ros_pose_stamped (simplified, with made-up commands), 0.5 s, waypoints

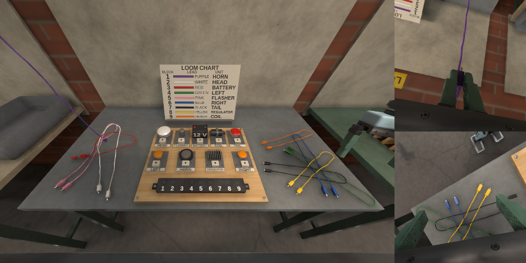R 391 -470 238, -28 8 -96, 30 95 -1, 110. L 512 464 666, 77 -1 -64, -1 100 -2, 11. Base. Head 0 45. Camera 183 3 543, 71 0 -70, 0 -100 0
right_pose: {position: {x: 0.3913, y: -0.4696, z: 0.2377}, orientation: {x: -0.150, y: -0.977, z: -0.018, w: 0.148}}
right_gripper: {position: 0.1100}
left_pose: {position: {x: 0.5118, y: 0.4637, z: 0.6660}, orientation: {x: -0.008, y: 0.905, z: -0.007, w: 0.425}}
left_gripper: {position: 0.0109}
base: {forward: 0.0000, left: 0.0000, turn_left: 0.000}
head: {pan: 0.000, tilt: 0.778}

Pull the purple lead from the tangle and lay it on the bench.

right_pose: {position: {x: 0.3907, y: -0.4718, z: 0.2364}, orientation: {x: -0.150, y: -0.977, z: -0.019, w: 0.149}}
left_pose: {position: {x: 0.5194, y: 0.4613, z: 0.6895}, orientation: {x: -0.007, y: 0.888, z: -0.004, w: 0.461}}
left_gripper: {position: 0.0000}
